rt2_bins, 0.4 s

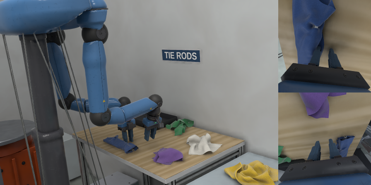R 379 -145 929, 1 34 -94, -100 1 0, 30. L 348 17 878, 0 0 -100, 100 -2 0, 28. Base. Camera -632 -1452 1544, 58 78 -22, 79 -61 -9

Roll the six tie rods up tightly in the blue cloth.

0 128 128 128 128 128 128 174 127 128 123 128 128 128 192 128 128 128
